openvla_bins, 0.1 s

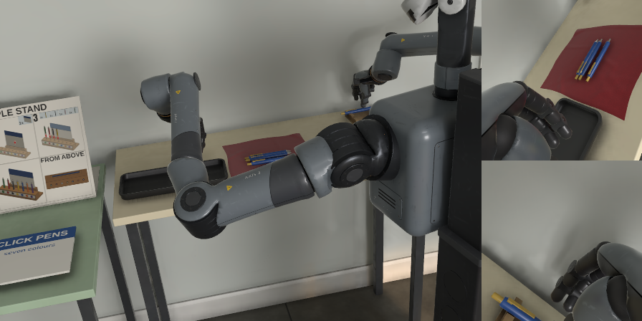R 391 -198 1879, 4 73 68, -23 -66 72, 21, tips 17 28 124, 25 66 125, 6 66 125, -13 40 66. L -124 -24 1503, 7 91 41, -37 41 -83, 30, tips 17 -23 124, 26 -70 125, 6 -70 125, -13 -40 66. Base. Camera 1622, -11 -87 -48

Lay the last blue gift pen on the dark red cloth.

129 134 132 128 128 128 57 128 128 128 128 128 128 128 128 128 128 128 128 128 128 128 128 128 128 80 128 128 128 128 128 128 128 128 128 128 128 128 128 128 128
